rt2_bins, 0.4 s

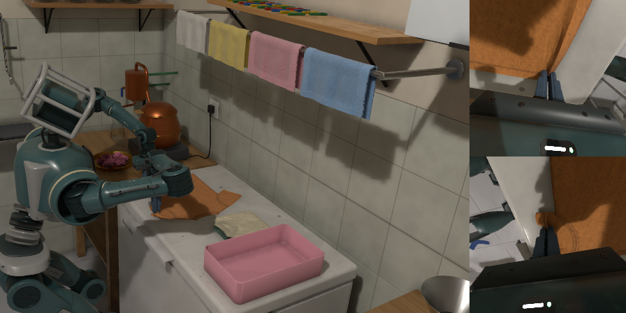R 356 -101 15, 0 -1 -100, 100 2 0, 3. L 411 123 14, 0 -1 -100, -100 0 0, 5. Base. Camera -292 -1583 927, 51 77 -39, 85 -52 8

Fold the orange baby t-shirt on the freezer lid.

0 129 128 128 128 128 128 255 129 128 129 128 127 128 240 128 128 128
